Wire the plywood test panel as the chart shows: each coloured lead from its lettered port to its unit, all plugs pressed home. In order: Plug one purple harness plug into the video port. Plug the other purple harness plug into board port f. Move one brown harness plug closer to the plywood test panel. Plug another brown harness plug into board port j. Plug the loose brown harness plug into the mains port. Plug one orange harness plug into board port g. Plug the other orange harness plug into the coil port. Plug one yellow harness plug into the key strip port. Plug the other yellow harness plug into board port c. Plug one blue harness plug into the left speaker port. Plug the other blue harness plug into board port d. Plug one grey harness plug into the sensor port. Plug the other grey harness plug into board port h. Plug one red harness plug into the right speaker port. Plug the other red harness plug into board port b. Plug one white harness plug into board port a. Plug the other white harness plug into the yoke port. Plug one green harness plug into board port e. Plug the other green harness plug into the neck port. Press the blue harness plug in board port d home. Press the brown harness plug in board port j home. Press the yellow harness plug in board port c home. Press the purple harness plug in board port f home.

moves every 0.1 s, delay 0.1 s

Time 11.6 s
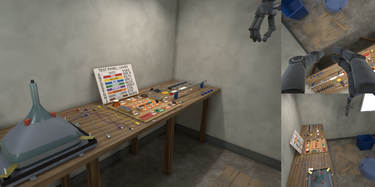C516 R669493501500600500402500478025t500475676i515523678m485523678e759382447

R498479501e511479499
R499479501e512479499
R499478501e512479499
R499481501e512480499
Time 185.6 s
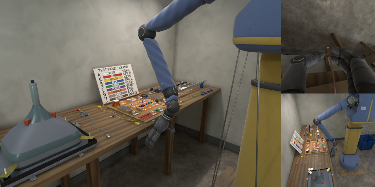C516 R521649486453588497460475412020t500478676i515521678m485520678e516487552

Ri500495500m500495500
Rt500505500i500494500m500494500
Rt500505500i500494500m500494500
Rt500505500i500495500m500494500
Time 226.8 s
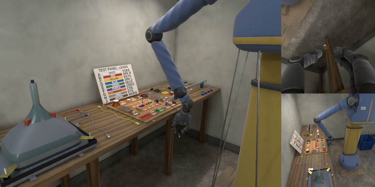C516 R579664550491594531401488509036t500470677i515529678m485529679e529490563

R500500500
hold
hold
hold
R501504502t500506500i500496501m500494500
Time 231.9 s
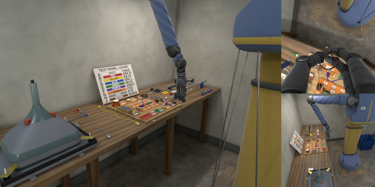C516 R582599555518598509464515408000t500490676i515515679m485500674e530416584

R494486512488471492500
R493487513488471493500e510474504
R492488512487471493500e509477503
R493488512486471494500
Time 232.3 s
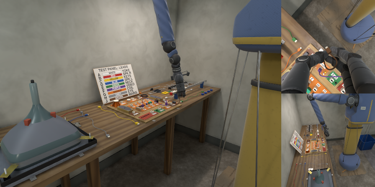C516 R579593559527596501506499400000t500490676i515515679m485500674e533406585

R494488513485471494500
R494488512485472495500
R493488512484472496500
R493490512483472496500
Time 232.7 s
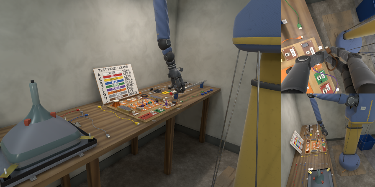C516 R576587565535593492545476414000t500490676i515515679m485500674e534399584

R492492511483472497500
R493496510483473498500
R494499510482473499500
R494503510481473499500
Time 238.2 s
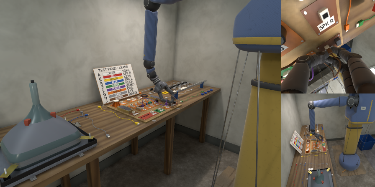C516 R565614580557576469581452534000t500493674i515517680m485501674e526436581

hold
R502503501
R502501501
R502500501
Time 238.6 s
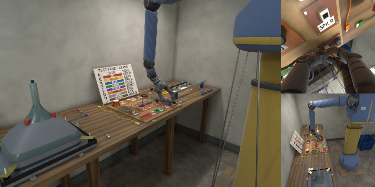C516 R565614580557576469581453534000t500493674i515517680m485501674e526436581

R502498501t500521488
Rt500513493i500480491m500496498
Rt500497499i500495496m500511502
Rt500485502i500505498m500519504
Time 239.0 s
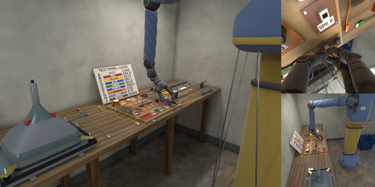C516 R565614580557576469581453534000t500491675i515516679m485502674e526435581

Rt500483502i500507498m500520504
Rt500484502i500508499
Rt500489501i500504500m500507501
hold
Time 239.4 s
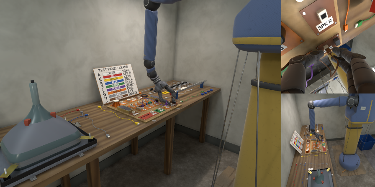C516 R565614580557576469581453534025t500475676i515523677m485522678e526435581

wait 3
Rt500497502
hold
Rt500497502
hold
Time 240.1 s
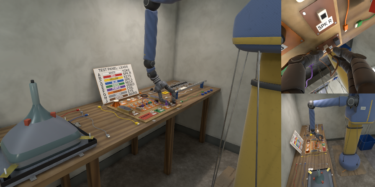C516 R565613580557576469581453534026t500475677i515524678m485523678e526435581

R500501499t500497501
R499499500
R496495501
R493488503t500498501
R491480505t500500501
R490470505t500501500
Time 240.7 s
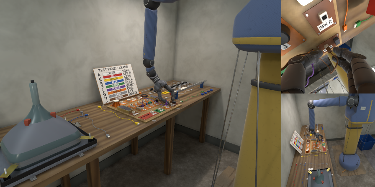C516 R563610581557576469581453534028t500472678i515524678m485523678e526430581

R491461505t500502500
R495454504t500502499
R498452502t500502499
R500456500t500502499
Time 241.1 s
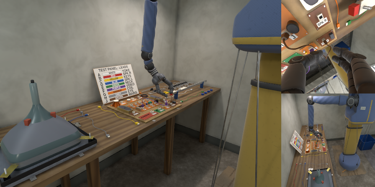C516 R560593583557576469582453534026t500474677i515524678m485523678e527412582

R501463499
R501474500
R501484500
R501493500
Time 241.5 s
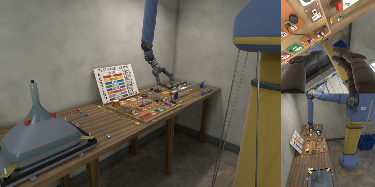C516 R559579583557576469582453534025t500475677i515524678m485523678e528401581

hold
hold
hold
hold
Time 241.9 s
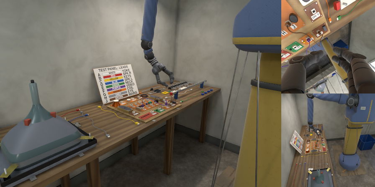C516 R559578583557576469581453534025t500475677i515524678m485523678e528400581

hold
R502501499
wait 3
Rt500497501i500503502m500503501
Rt500481506i500519506m500519505
Rt500456506i500543505m500540505
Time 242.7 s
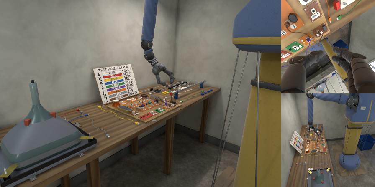C516 R560578583557576469581453534029t500474677i515526679m485525679e528401581

Rt500446501i500551501m500557500
Rt500452494i500547495m500545496
Rt500473493i500529494m500530494
Rt500487495
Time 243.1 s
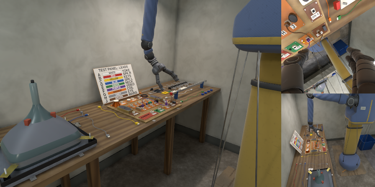C516 R560578583557576469581453534144t500415680i515582681m485582681e528401581

Rt500496498
hold
R502500500502500500500t500508500i500492500m500492500
R504500501504502501500t500513500i500489500m500488500
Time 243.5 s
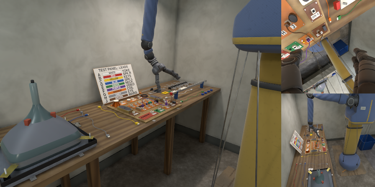C516 R560578583557576469581453534152t500408676i515590678m485590678e528400581

R507499504507504502500t500512500i500489500e505496503
R510499506510507503500t500509499i500490499m500490499
R514499509514510505500t500506499i500490499m500490499
R518498511518513506500t500506500i500490500m500489500
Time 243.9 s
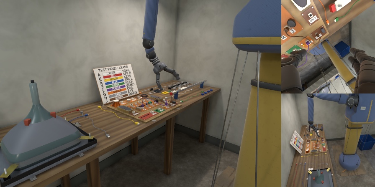C516 R562578585553581474585452522128t500423677i515574678m485574678e531396581

R518499513520514507500t500506500i500489500m500488500
R518500512519515508500t500507500i500488500m500488500
R517503511518516509500t500508500i500489500m500488500
R514507508518516510500t500508500i500488500m500488500
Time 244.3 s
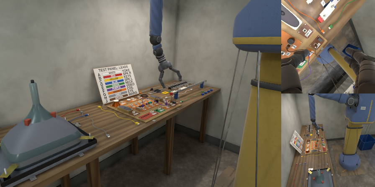C516 R568578590542590486590457495109t500430677i515562678m485562678e533390582

R510512505518516510500t500508500i500488500m500488500
R508516503517516511500t500509500i500488496m500488494
R507521502514515511500t500509500i500488490m500488489
R507524502512514510500t500510500i500487483m500487483
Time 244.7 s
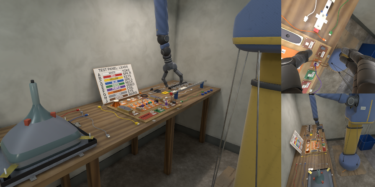C516 R573584594526597503589478461080t500442676i515545676m485544675e535393583

R508527503510511508500t500510499i500489486m500489487
R509530504507507506500t500512492i500490492m500490493
R511533507504504504500t500512486i500497497m500497498
R511537508t500512484i500496499m500497500
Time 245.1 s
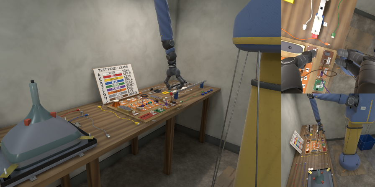C516 R576595596517598512584492447052t500456672i515531660m485530660e531407584

R511538507t500511490
R509537506t500508495
R507530505t500499504i500497499m500496499
R505521502t500494503i500499500m500499500
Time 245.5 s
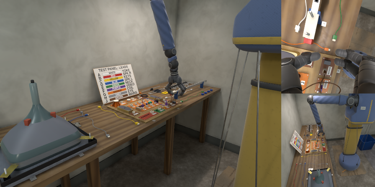C516 R580611599516598512584493446037t500469659i515529660m485529660e529424584

R503512501t500499499
Rt500503497
Rm500501500
Rt500503499
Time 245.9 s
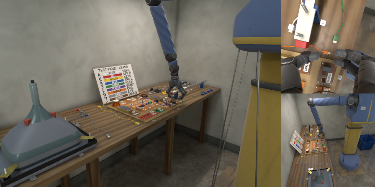C516 R581615600516598512584493446038t500467659i515528660m485527660e528428583

Rt500503499
hold
hold
R499500500
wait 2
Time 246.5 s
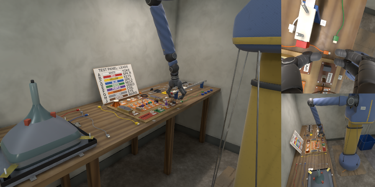C516 R580615600516598513584493446035t500470658i515528660m485528660e528428583

hold
R501506500
R502511501
R503517503500500501500
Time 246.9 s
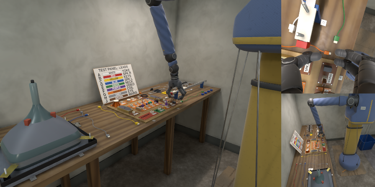C516 R580617600516598513584493446035t500470658i515528660m485528660e528430583

R503520503
R503518503
R503511501501501500500
R502505501
